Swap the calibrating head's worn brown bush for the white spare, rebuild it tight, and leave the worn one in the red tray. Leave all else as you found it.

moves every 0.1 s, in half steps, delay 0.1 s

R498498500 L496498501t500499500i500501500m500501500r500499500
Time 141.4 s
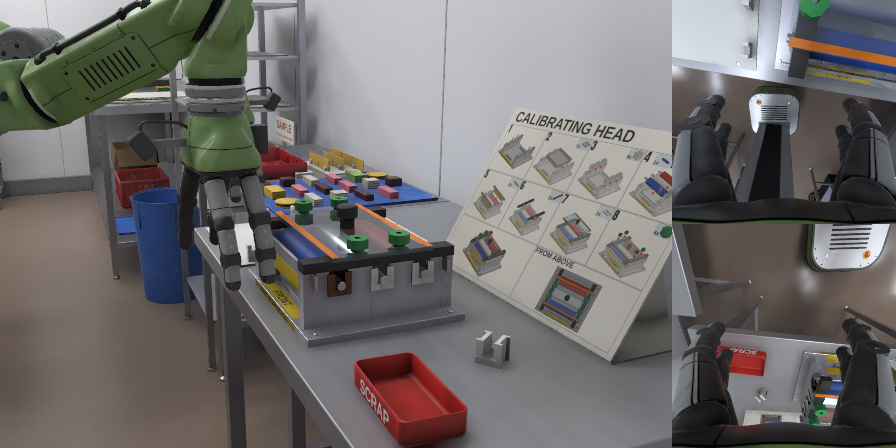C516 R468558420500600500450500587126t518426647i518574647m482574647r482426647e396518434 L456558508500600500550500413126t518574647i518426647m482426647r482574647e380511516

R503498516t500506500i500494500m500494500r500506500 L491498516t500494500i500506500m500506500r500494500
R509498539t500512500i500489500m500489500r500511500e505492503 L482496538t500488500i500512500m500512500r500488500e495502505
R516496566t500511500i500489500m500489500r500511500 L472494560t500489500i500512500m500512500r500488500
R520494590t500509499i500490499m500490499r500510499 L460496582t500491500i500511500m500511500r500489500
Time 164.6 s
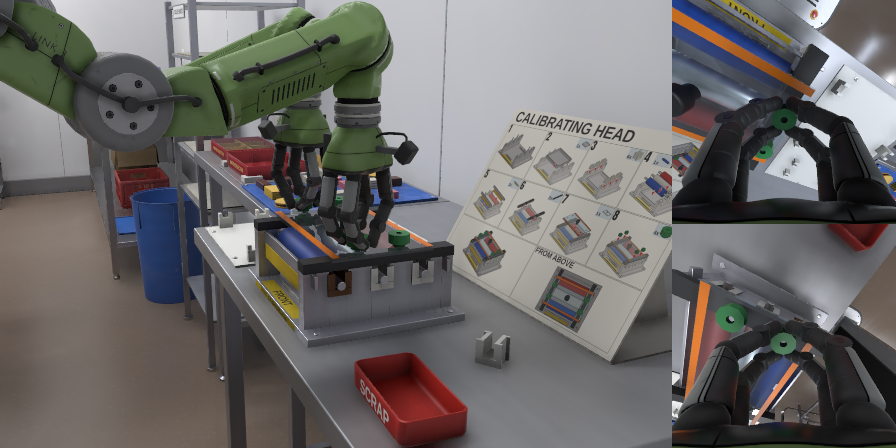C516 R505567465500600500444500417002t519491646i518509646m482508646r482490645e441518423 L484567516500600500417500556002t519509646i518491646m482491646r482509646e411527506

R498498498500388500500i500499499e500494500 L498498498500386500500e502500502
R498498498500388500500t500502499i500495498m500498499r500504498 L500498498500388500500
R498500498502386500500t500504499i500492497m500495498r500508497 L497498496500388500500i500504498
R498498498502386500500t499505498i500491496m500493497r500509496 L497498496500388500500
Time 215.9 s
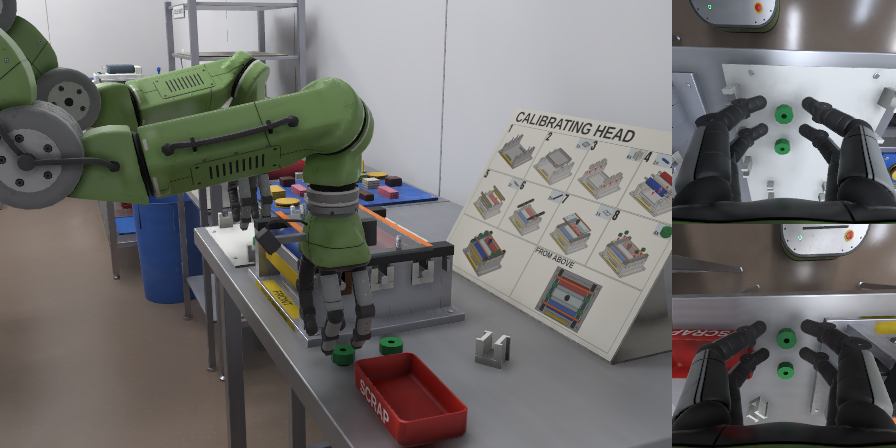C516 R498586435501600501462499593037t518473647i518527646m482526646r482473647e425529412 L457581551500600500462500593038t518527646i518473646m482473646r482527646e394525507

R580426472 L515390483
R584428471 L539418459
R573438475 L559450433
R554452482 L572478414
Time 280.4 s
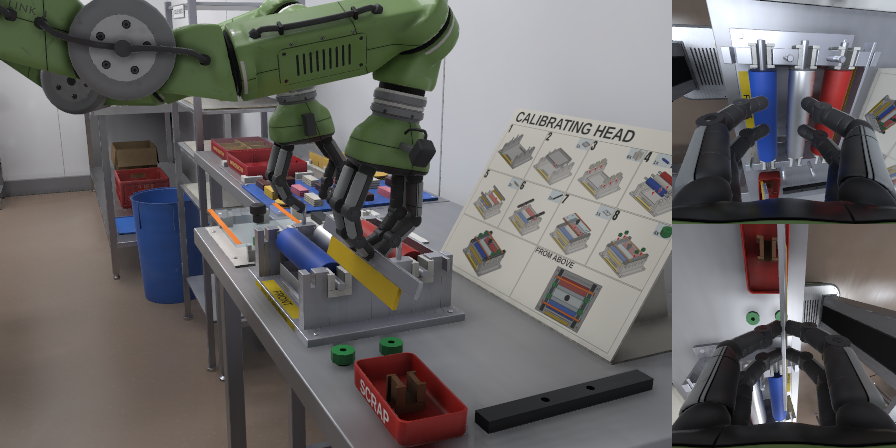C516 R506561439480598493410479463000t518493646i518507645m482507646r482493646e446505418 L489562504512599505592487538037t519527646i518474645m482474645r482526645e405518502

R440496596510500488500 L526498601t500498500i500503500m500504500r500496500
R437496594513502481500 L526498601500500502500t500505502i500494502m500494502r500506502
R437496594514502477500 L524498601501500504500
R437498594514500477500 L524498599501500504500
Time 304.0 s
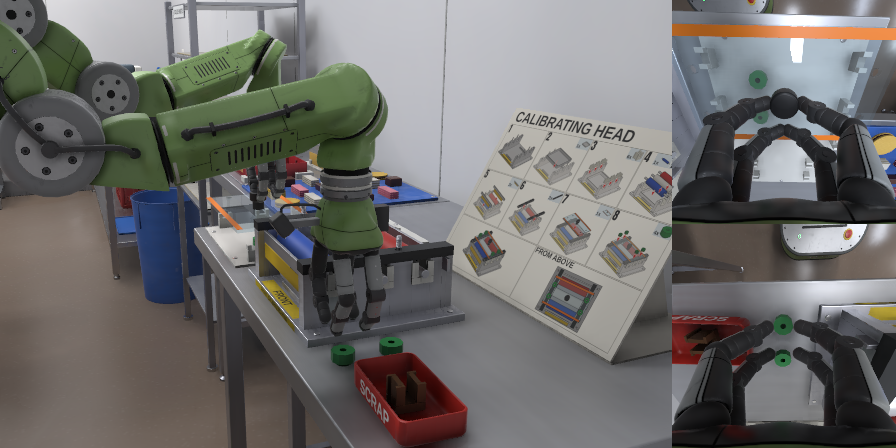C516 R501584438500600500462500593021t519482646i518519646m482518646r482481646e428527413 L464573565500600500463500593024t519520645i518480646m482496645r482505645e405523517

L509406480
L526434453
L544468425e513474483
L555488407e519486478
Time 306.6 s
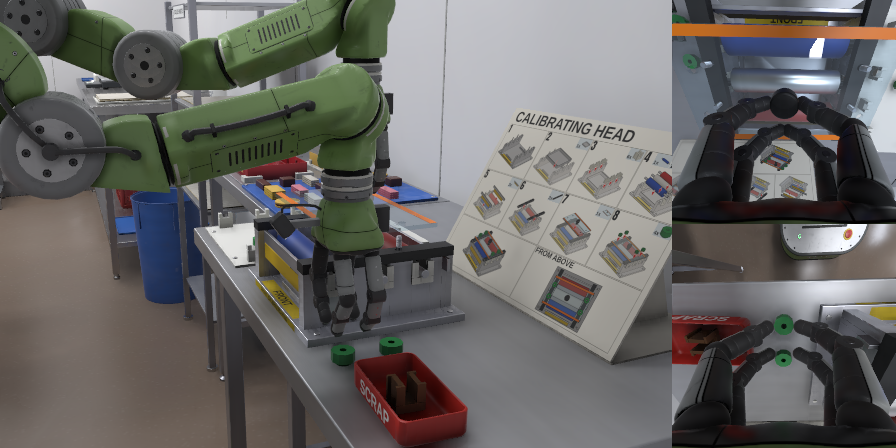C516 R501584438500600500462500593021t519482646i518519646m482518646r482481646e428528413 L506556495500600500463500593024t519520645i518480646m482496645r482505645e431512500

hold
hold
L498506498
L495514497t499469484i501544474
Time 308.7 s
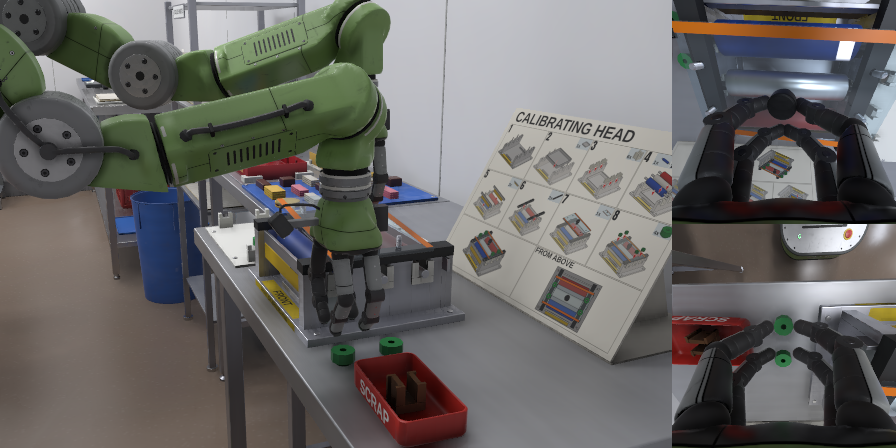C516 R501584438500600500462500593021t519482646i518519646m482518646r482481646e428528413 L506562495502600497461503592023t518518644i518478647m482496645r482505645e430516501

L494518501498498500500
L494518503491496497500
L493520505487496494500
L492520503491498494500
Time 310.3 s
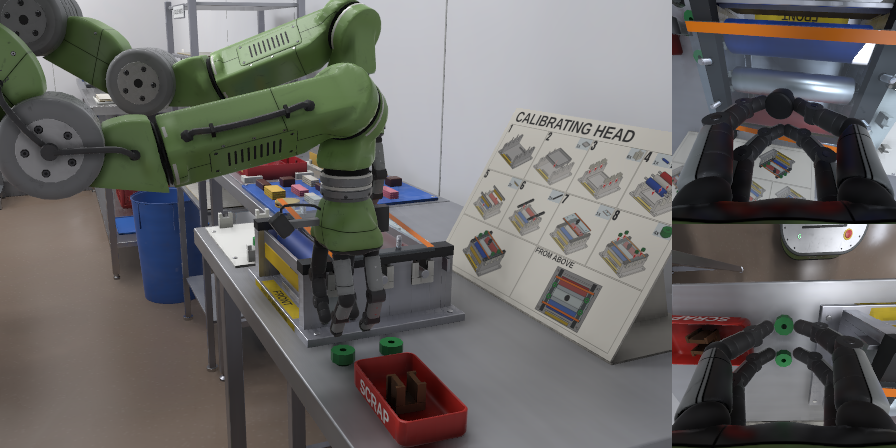C516 R501584438500600500462500593021t519482646i518519646m482518646r482481646e428528413 L506562496506599486459515590023t518515642i518476648m482496645r482505645e427519504

L492504499
L493504497
L495504497i500550469
L499496496
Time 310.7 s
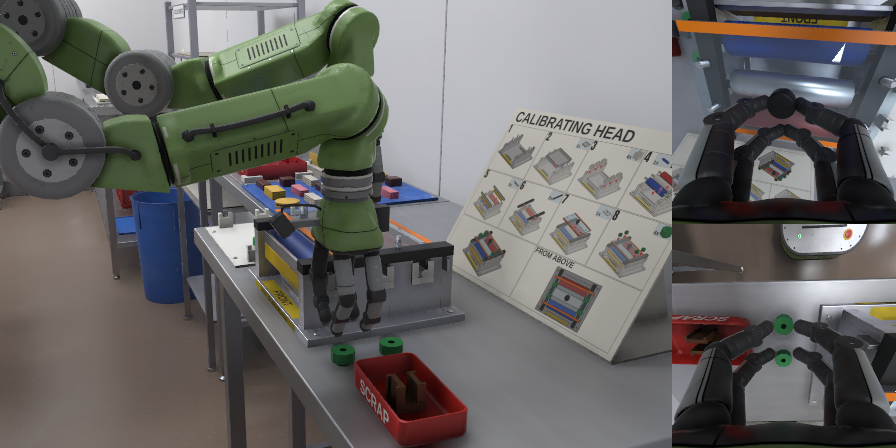C516 R501584438500600500462500593021t519482646i518519646m482518646r482481646e428528413 L505563496506599486459516590023t518517644i518478648m482496645r482505645e426519504

L502496498t500472486i500547470
L502500498
L500504500
L498506500
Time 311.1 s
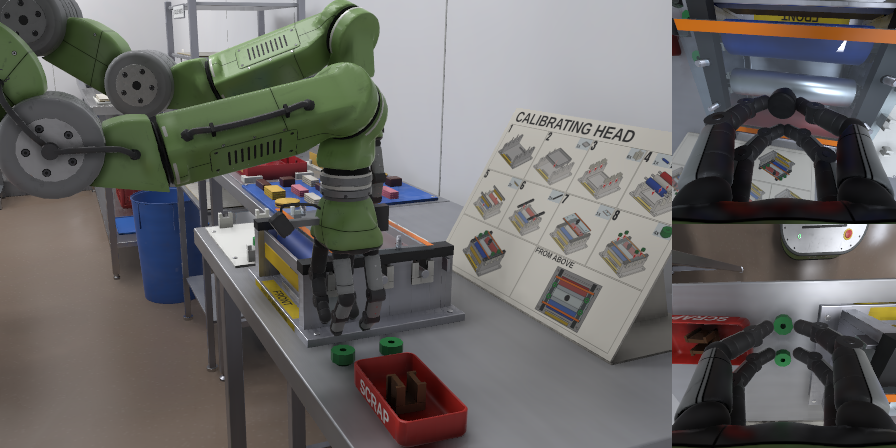C516 R501584438500600500462500593021t519482646i518519646m482518646r482481646e428528413 L506564496506599486459516590023t518517644i518478648m482496645r482505645e426519504

L498508500
hold
hold
hold
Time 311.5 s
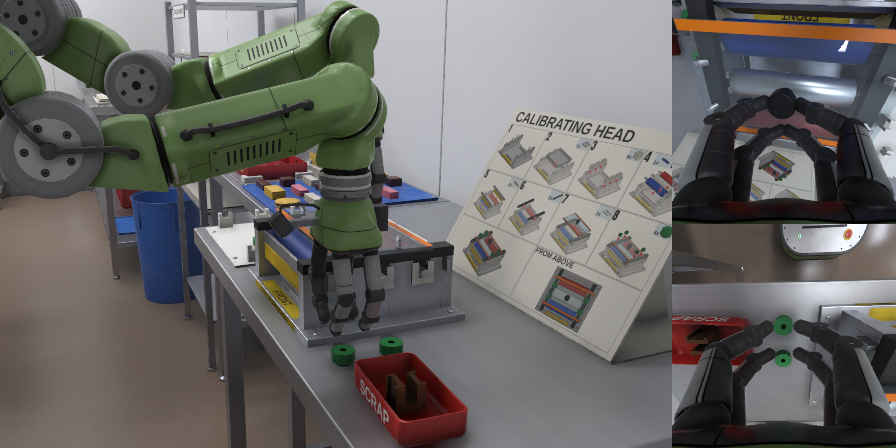C516 R501584438500600500462500593021t519482646i518519646m482518646r482481646e428528413 L506564496506599485459516590023t518517644i518478648m482496645r482505645e427519504

L497504496501500496500
L499500494503500493500
L499500496
L502502500
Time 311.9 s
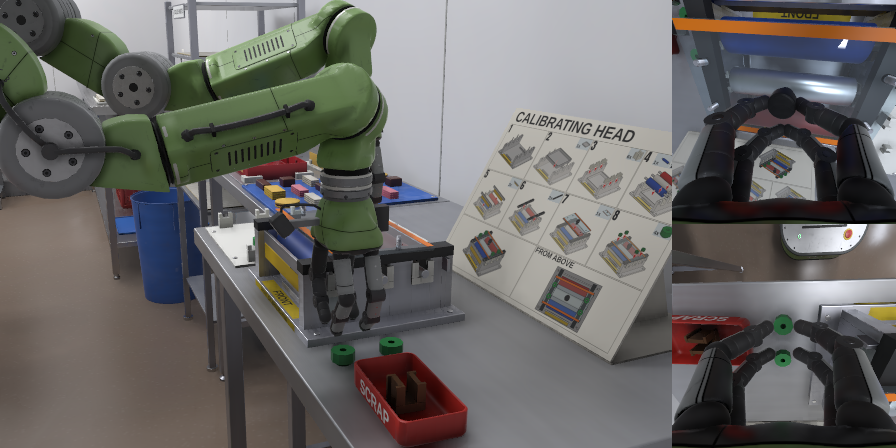C516 R501584438500600500462500593021t519482646i518519646m482518646r482481646e428528413 L506564496509599487459515590023t518517644i518478648m482496645r482505645e426520503

L500502502
L499502504
L495502505
L492502503
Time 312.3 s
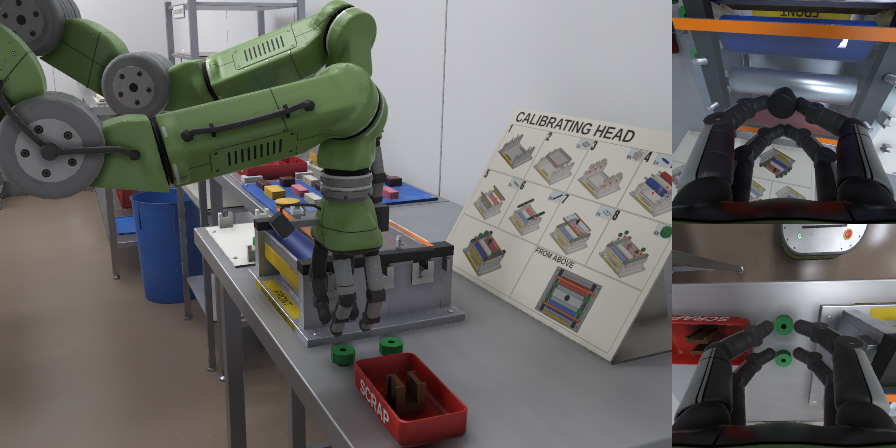C516 R501584438500600500462500593021t519482646i518519646m482518646r482481646e428528413 L506564496508599487459516590023t518517644i518478648m482496645r482505645e426520504

L494498501
L493496497
L493498495
L497498494
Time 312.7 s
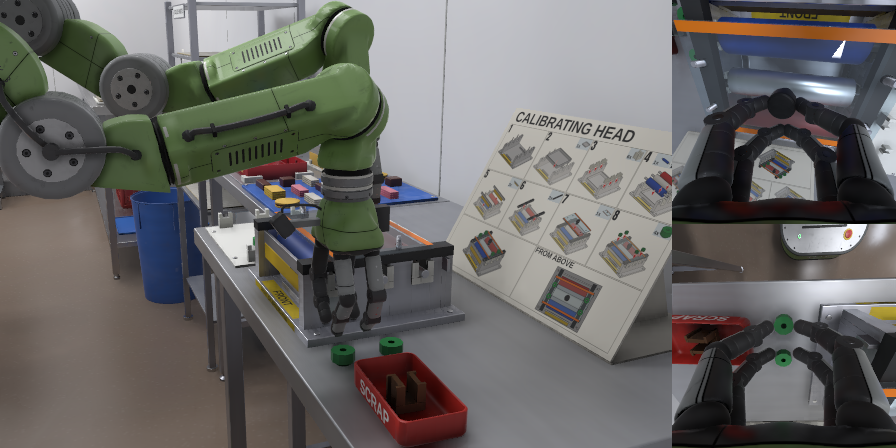C516 R501584438500600500462500593021t519482646i518519646m482518646r482481646e428528413 L505564496509599487459516590023t518517644i518478648m482496645r482505645e424521504

L501498494500500500500
L504498497
L502500500t500472485i499546471
L498500502
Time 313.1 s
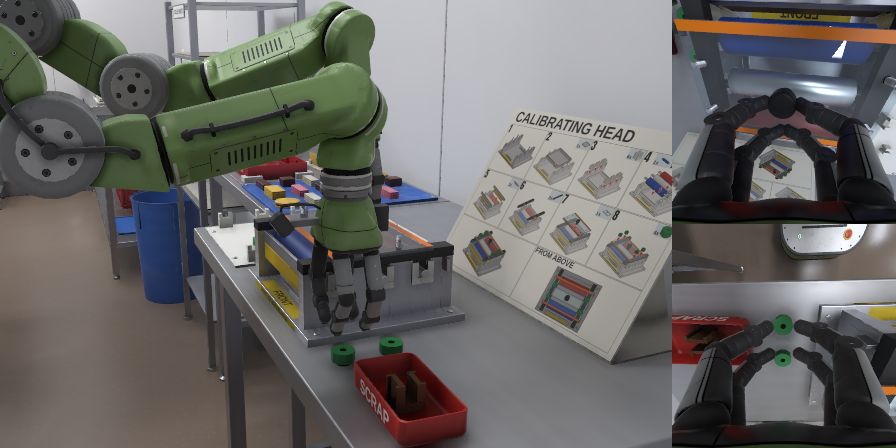C516 R501584438500600500462500593021t519482646i518519646m482518646r482481646e428528413 L505564496509599487459515590023t518518644i518478648m482496645r482505645e425521503

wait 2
L498500500
hold
L498502500t501478490i499537481m500532478r500468479
L498500500t500492497i500514495m500512494r500488494
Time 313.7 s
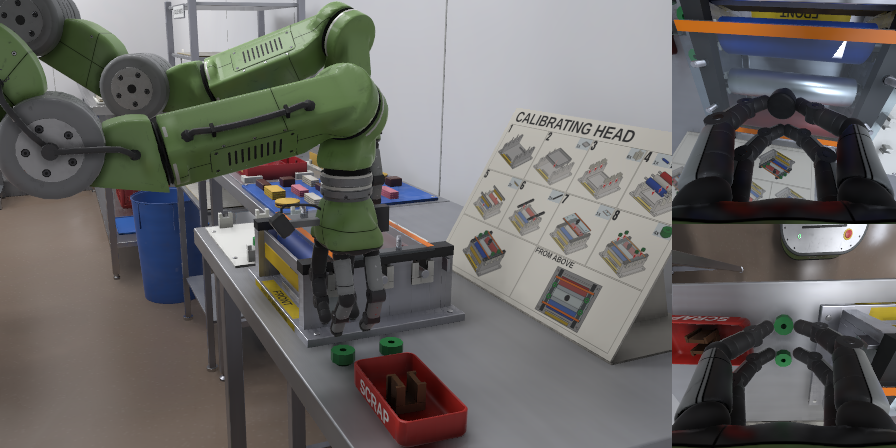C516 R501584438500600500462500593021t519482646i518519646m482518646r482481646e428528413 L505564496509599487459515590023t518517644i518478648m482496645r482505645e425521503

Lt500501500i500499500m500499500r500501500
Lt500501500
Lt500502500i500499500m500499500r500501500
Lt500502500i500499500m500499500r500501500
Lt500506501i500496500m500494500r500507500
Lt500513502i500493499m500484500r500517500
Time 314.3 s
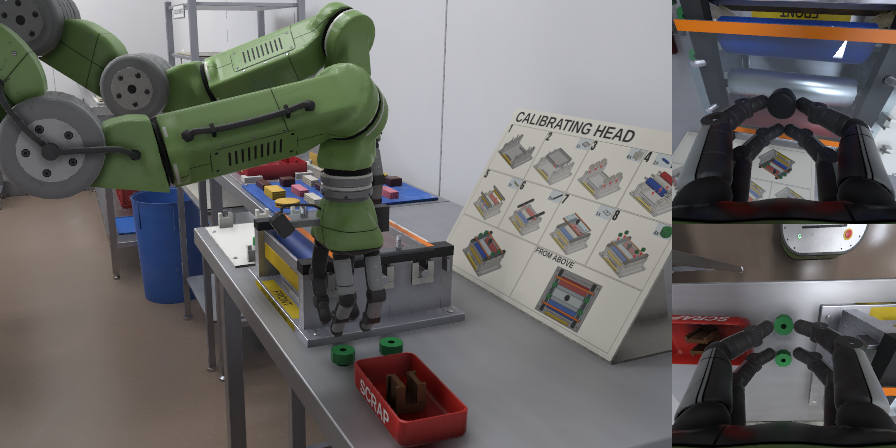C516 R501584438500600500462500593021t519482646i518519646m482518646r482481646e428528413 L505565496509599487459515590030t518520644i518475648m482493646r482508646e425521503

Lt500511502i500496499m500480501r500518501
L498498500t500505501i500500499m500484500
Lt500499500
L498494500t500498500i500504499m500505500r500496500
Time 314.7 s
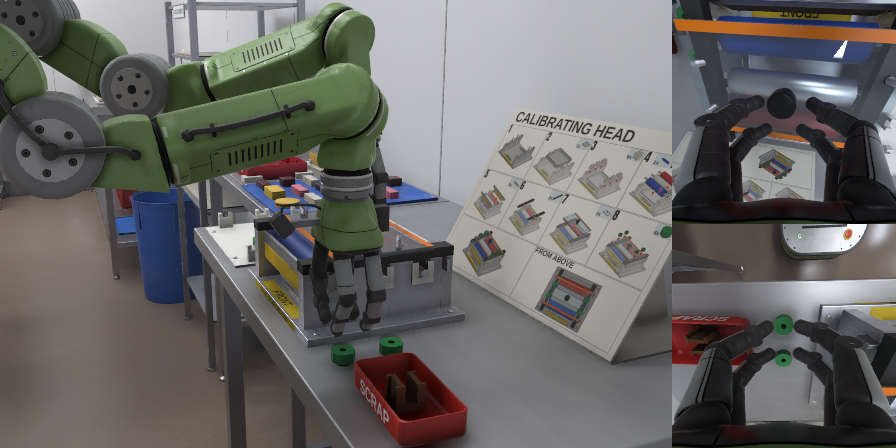C516 R501584438500600500462500593021t519482646i518519646m482518646r482481646e428528413 L505565496509599487459516590046t518532646i518470647m482475647r482525647e425521503

L498478500t500493500i500506500m500505500
L494462503502498500500t500489500
L478466524502494502500i500505500m500504500r500496500
L460478550503488504500t500496500i500505500
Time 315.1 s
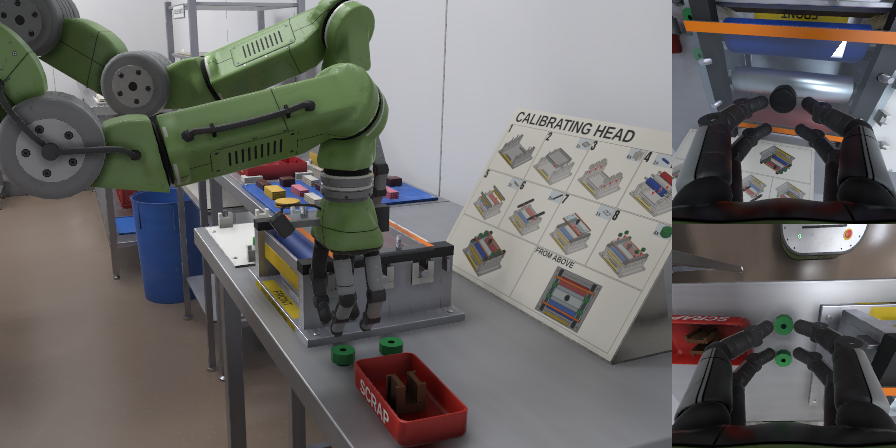C516 R501584438500600500462500593021t519482646i518519646m482518646r482481646e428528413 L505560496509599488459515590033t518525646i518475647m482478647r482522647e425519503

L442490573503486506500t500498500i500506499m500505499r500495499
L429496590503486506500t500491497i500515495m500515495r500485495
L424500597505486505500t500498500i500504499m500504499r500497499
L424502597505484507500t500501501i500498501m500496501r500504501
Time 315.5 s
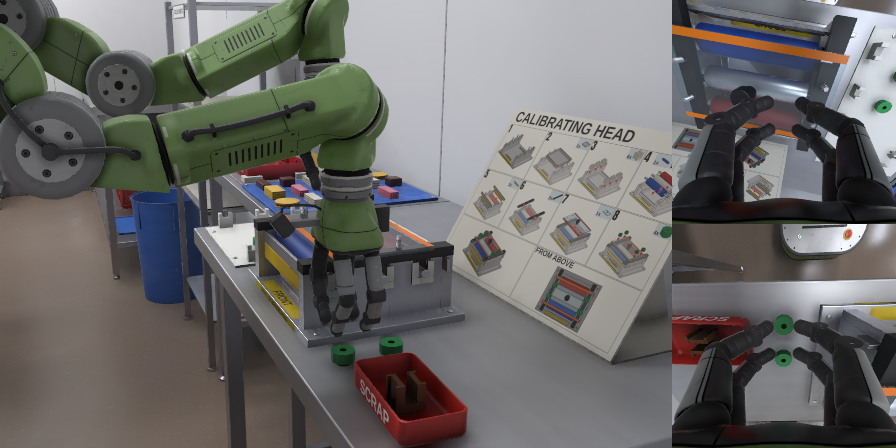C516 R501584438500600500462500593021t519482646i518519646m482518646r482481646e428528413 L494557511508599490450512586018t518518646i518483645m482485645r482515645e416520507

L424506597505484507500
L425514594505486507500
L430540587505486507500t500501500m500498501e460506505
L439566578505484505500
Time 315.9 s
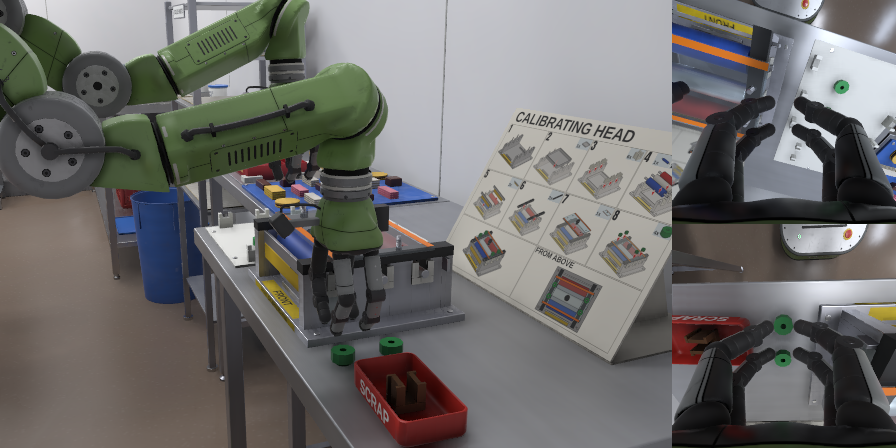C516 R501584438500600500462500593021t519482646i518519646m482518646r482481646e428528413 L477559532505600494440508580020t518518647i518482646m482482646r482518646e406520510

L445582569507484505500
L452586559507486505500
L463572545507486505500
L473550531507486503500
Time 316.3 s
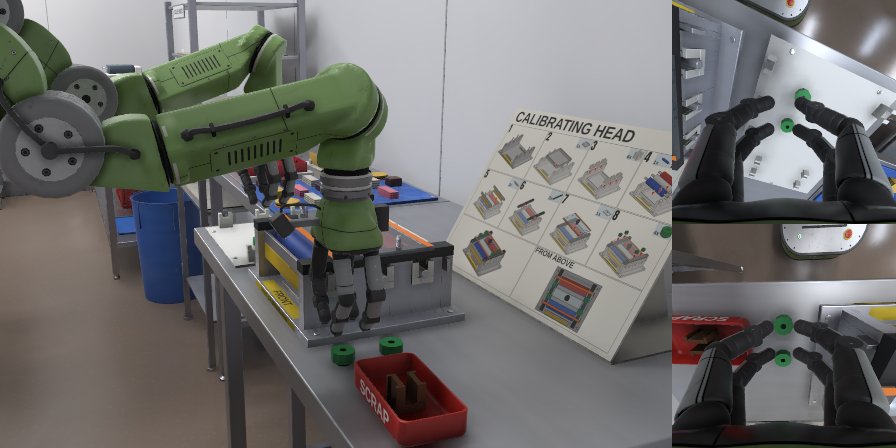C516 R501584438500600500462500593021t519482646i518519646m482518646r482481646e428527413 L465575548502600497431503573021t518519646i518482646m482481647r482519646e399526510

L485528517
L491512506502496500500
hold
L498500500
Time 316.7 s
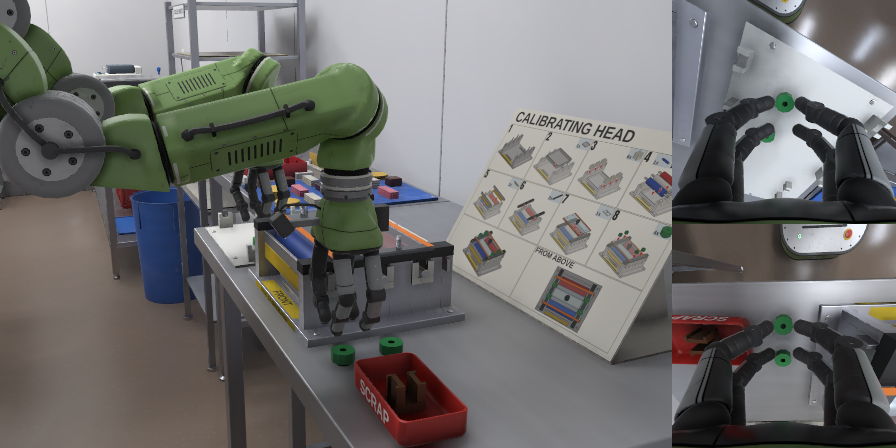C516 R501584438500600500462500593021t519482646i518519646m482518646r482481646e428527413 L462583552500600500427501568021t518519646i518482646m482481647r482519646e398528510

hold
hold
hold
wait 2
L499500496
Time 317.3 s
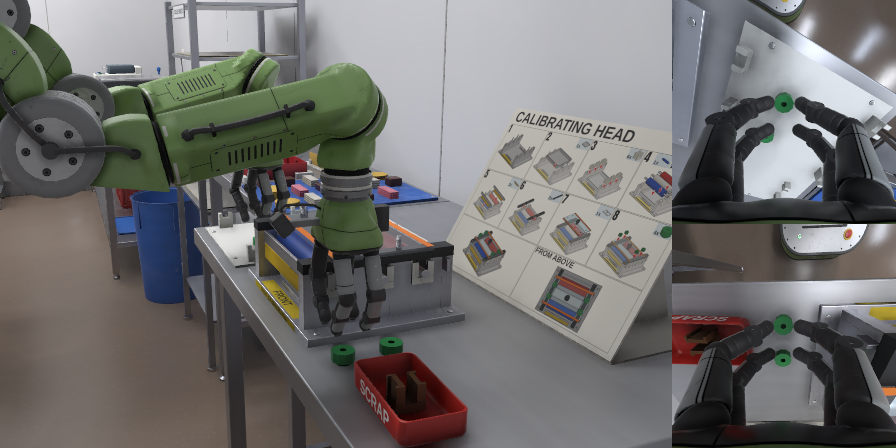C516 R501584438500600500462500593021t519482646i518519646m482518646r482481646e428527413 L462583552500600500426500568021t518519646i518482646m482481647r482519646e398528510

hold
hold
L498498500
hold
R498512498 L498512500
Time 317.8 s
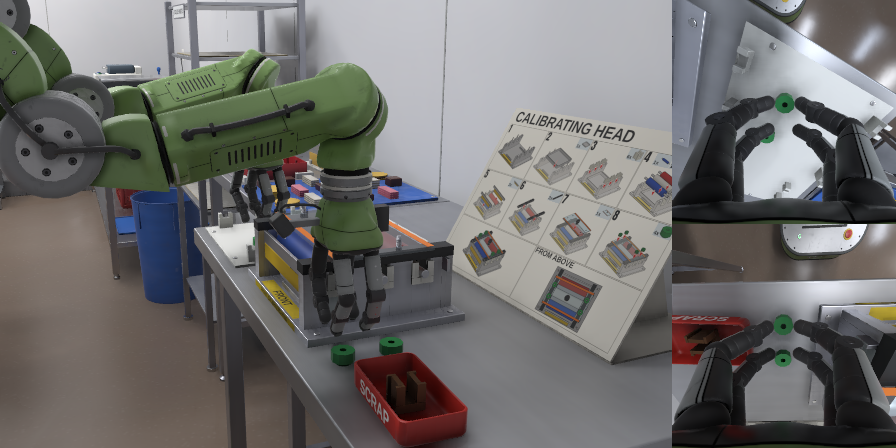C516 R501584438500600500462500593021t519482646i518519646m482518646r482481646e428527413 L462583552500600500426500568021t518519646i518482646m482481647r482519646e398528510

R495536497502500498500 L498536500500500502500
R495548495 L498546500
R495542497 L498540500
R498530498 L498528500
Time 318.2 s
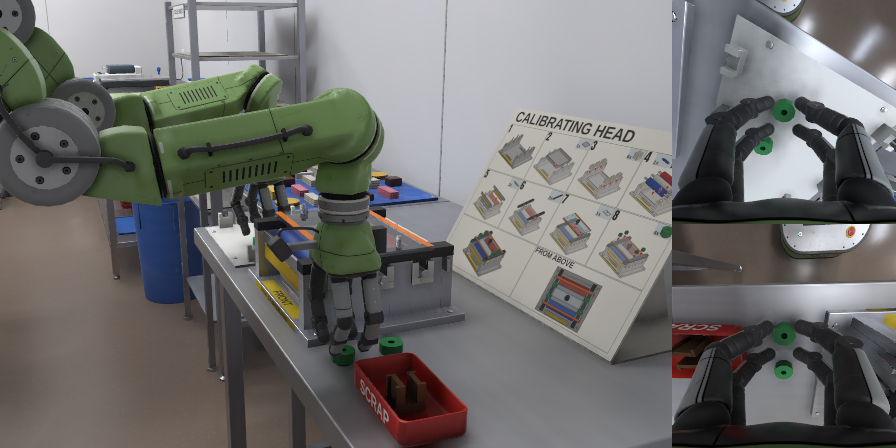C516 R500592438500600500462500593021t519482646i518519646m482518646r482481646e427529413 L462591552499600500426499568021t518519646i518482646m482481647r482519646e398530510

R498516498 L498516500
R498506498t500504500i500495500m500496500r500504500 L498506498t500495500i500504500m500505500r500496500
R498502500500502500500
Rt500504500i500495500m500496500r500504500 L498498498500502500500t500495500i500505500m500506500r500496500
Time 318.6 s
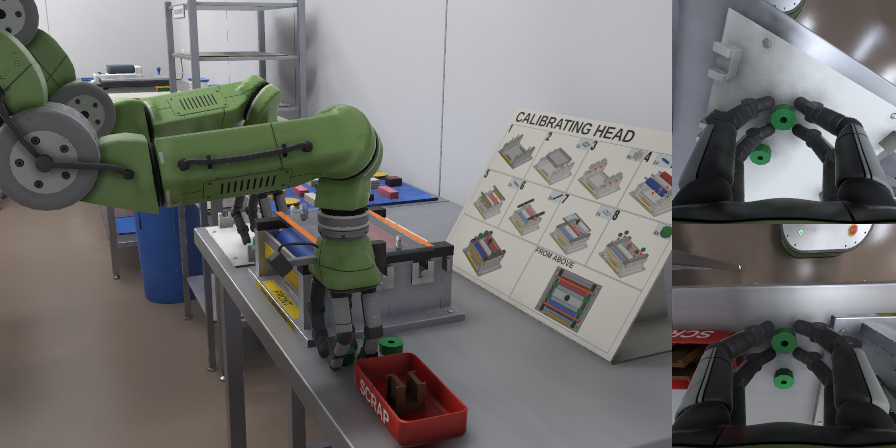C516 R500595438500600500462500593017t519484646i518517647m482517646r482483646e427530413 L462594553499600500426500568017t518516646i518483646m482483647r482517646e398531510

R498498498500500500500t500504500i500495500m500496500r500504500 Lt500495500i500505500m500506500r500496500
R498498498t500504500i500496500m500496500r500504500 Li500504500m500504500r500496500
Rt500501500i500497499m500497499r500503499 Lt500499500i500501500m500502499r500499500
Rt500505498i500491497m500492497r500508497 Lt500496498i500507497m500508497r500493498
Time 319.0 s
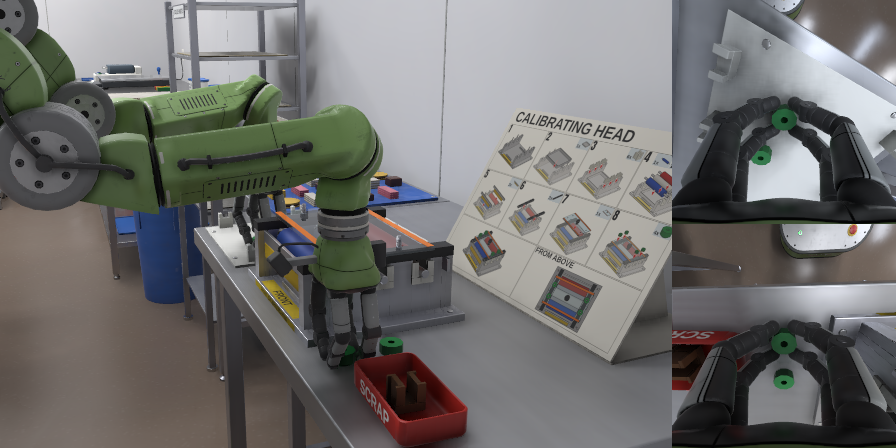C516 R500595438500600500463500593007t519488646i518512647m482512646r482487646e427530413 L462594552499600500427500568006t518511647i518488646m482489647r482513646e398531510

Rt500509496i500486494m500486494r500514494 Lt500492496i500512495m500513494r500488495
Rt500511496i500485494m500485494r500515494 Lt500491496i500512494m500513494r500487494
R498492498i500488494 L500492500i500510496m500512495r500489495
R498478498i500489495m500489495r500512495 L500478500
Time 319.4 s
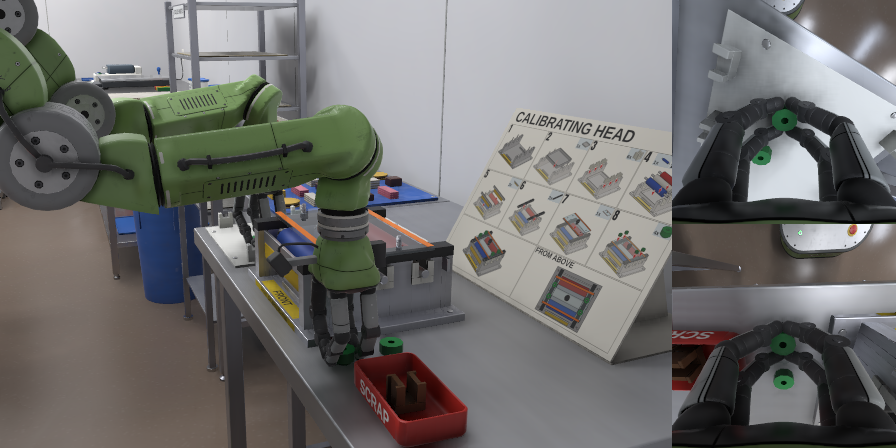C516 R500595438500600500463500593000t519493644i518505644m482506644r482493644e427530413 L462594552499600500427500568000t518508645i518493644m482492645r482509645e398531510

R500460500500474500500t499505498i500492496m500491496r500510496 L501458496502482498500t500495498i500506498m500508497r500493497
R500444500500430500500t499503499i500495498m500494498r500507498 L505442493502450500500
R500436500499400506500t499501500i500497499m500496499r500505499 L517428483500428500500i500507497
R500434502497392517500t499500500i500499500m500498500r500503499 L535418469500420500500i500508497m500509496r500491497
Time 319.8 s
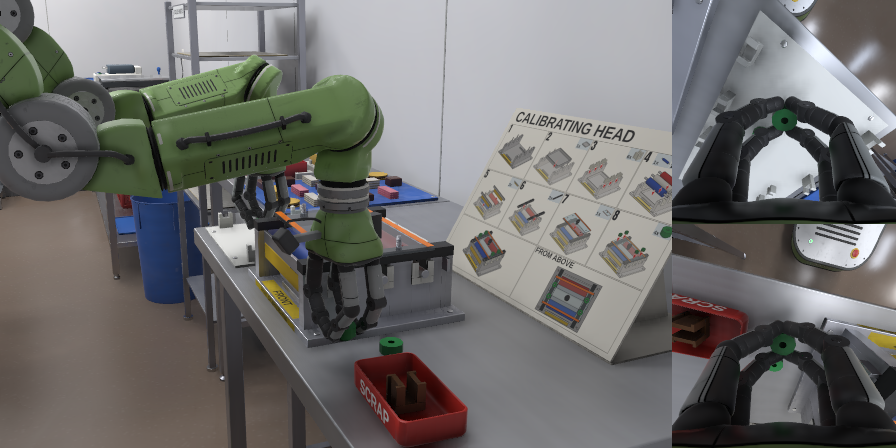C516 R500585438500600500433500574000t519494645i518505644m482506645r482493645e427528413 L463584552500600501412499548000t519508645i518492645m482492645r482510645e398529510

R503432504499390518500t499500500i500501500m500499500r500502499 L549416457500420500500t500494498i500509496m500510496r500490496
R505432503504390513500t500499501m500499500r500501500 L560418451498420500500
R503434506507390507500i500501501m500501500 L566428446498420500500i500508496r500491496
R504436511509390505500t500498501i500501501r500500501 L570442439498420500500t499496498i500507497m500508497r500492497e559466502
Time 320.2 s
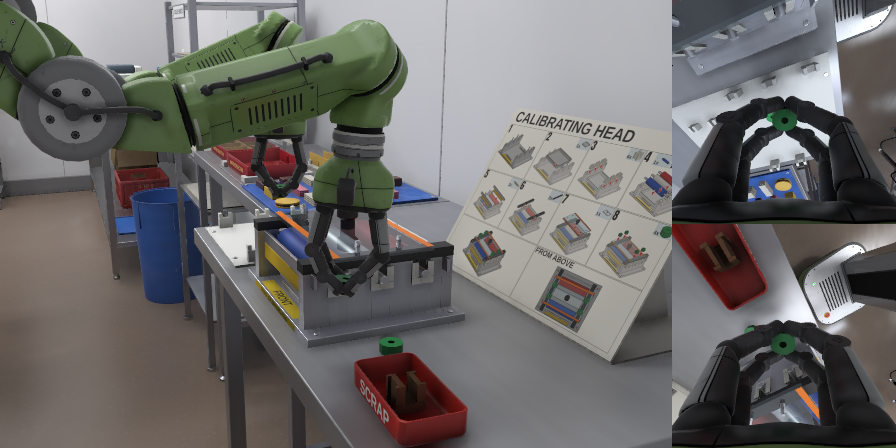C516 R501571438491600497400491501000t519493646i518506645m482507645r482492646e434519415 L475566542500600501401500489000t519508645i518493645m482493645r482509645e405526512

R512444522509392505500i500502501 L575460432500422500500t499497498i500505498m500506497r500494497e560464497
R521456539509392505500t499498500r500499500 L579478431500422500500t500498499i500503499m500505498r500496498e566482492
R527472550511390502500m500501500 L574496438500420498500t500498499m500504498e561498491
R532486555513390496500m500501501 L560510451500420498500t500496499i500505498m500507497r500494498
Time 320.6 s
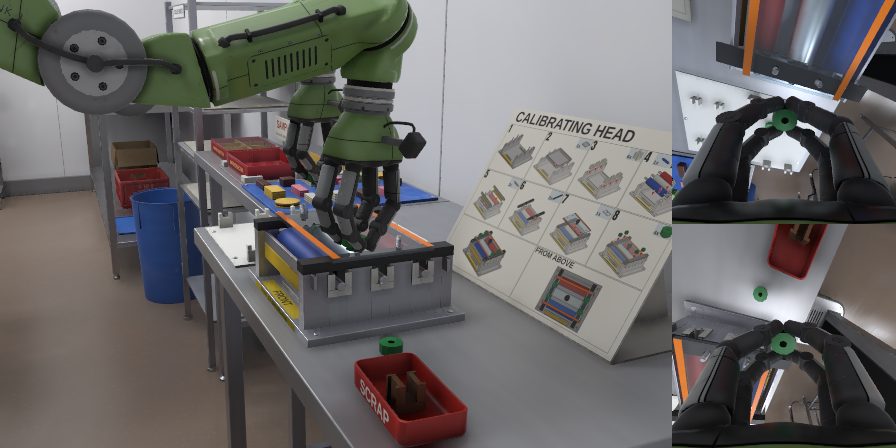C516 R504560445491600496433491426000t519492646i518507646m482508645r482492646e439508417 L491559528499600501425500434000t519509645i518492645m482492646r482510645e419520511

R532494557513390492500e522504519 L537516467500440498500t499495498i500506497r500492497e522506496
R529496558510390488500 L512514486499472496500m500508497
R526494556508390490500 L497510496t500496498m500507497r500493497
R528494556505392495500i500502501 L494502501500500498500t500498499i500503499m500505498r500496499
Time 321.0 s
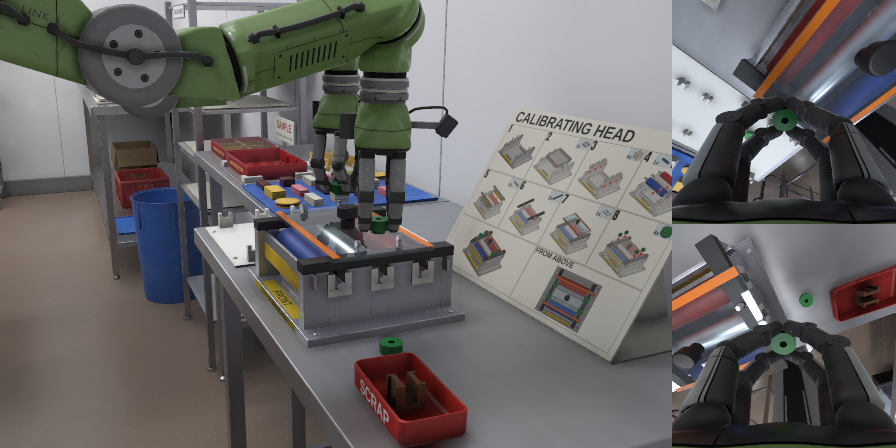C516 R512559458498600499510499401000t519492646i518507646m482508646r482492646e444507422 L499562522499600500453500412000t519508645i518493645m482492646r482510645e426520509

R530502556504392497500 Lt500499500i500501500m500503499r500497499
R529512552502390498500
R523516539502416498500m500502500 Li500502499
R509514517502460498500 Li500502499m500502499r500498499e509510503
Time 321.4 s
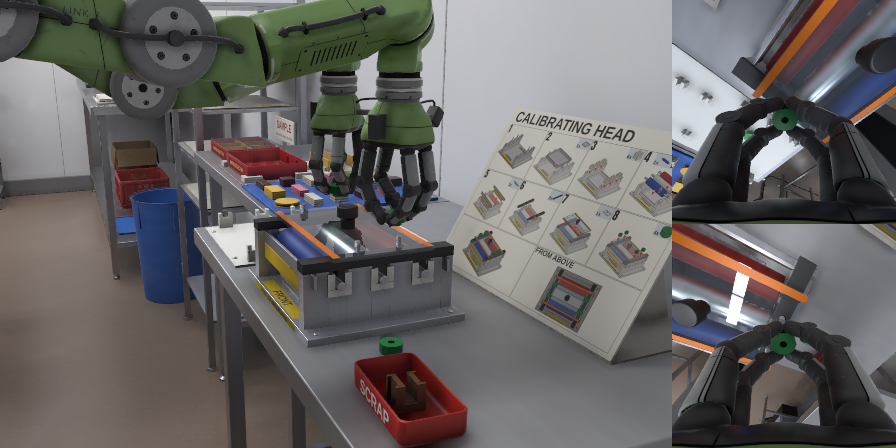C516 R519560470500600499579500439000t519492645i518507646m482508646r482492646e452503429 L498562522500600500453500412001t519509646i518492645m482492646r482510646e425521509

R500510502 Lt499499499
hold
Li500501499
hold
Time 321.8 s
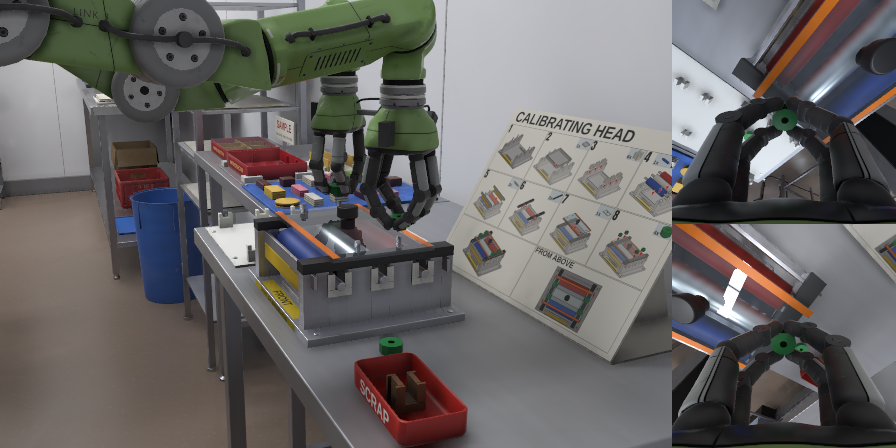C516 R519562471500600500585500447000t519492645i518507646m482508645r482492646e454503430 L498562522500600500452500412002t518509646i518492645m482491646r482511646e425522510

Lt500497499i500504498m500505498r500495498
Lt500496498i500505498m500507497r500494497
R498500498 Li500506498r500493497
R498500498
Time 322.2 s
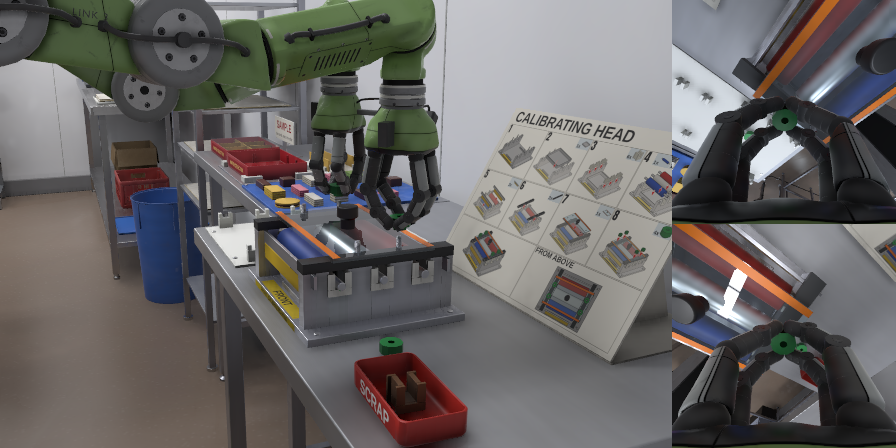C516 R520562471501600500585500447000t519492645i518507646m482508645r482492646e454503430 L499562522500600500452500412000t519509645i518492645m482492646r482510645e425522510

Lt500496499i500506498m500507497
Lt500495498i500507497m500508496r500493497
hold
Lt499496498i500506497m500507497
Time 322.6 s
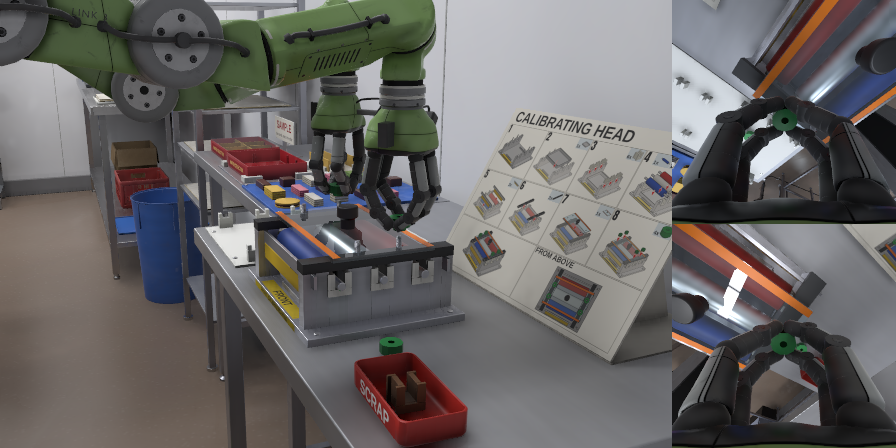C516 R519562471501600500585500447000t519492645i518507646m482508645r482492646e453503430 L498562522500600500452500412000t519508645i518493645m482493645r482510645e425522510

R498500500 L498500500t499497499i500505498m500506498r500494498
R498506500 L498506500
R498512500500500502500 L498510500
R498512500 L498510500i500504498
